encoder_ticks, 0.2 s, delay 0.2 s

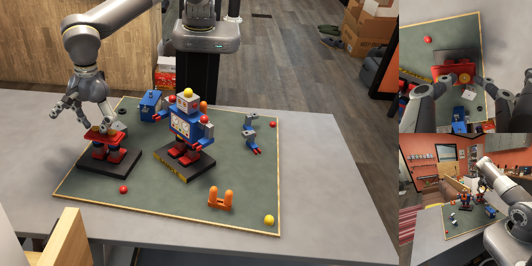R joints 2 60 -43 60 11 86 45, 713 -279 161, -1 -2 -100, -35 -94 2, 35, tips 0 -31 176, 30 124 157, 0 28 178, -30 125 157. Torso joints 788. Base. Camera 1499 43 752, -80 -1 -60, -4 100 5
2076,2726,1563,2732,2178,3023,2565,35,0,-31,176,30,124,157,0,28,178,-30,125,157,788,0,0,2048

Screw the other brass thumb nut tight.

2076,2728,1564,2732,2179,3021,2566,24,0,-25,176,30,125,156,0,23,178,-30,125,157,788,0,0,2048
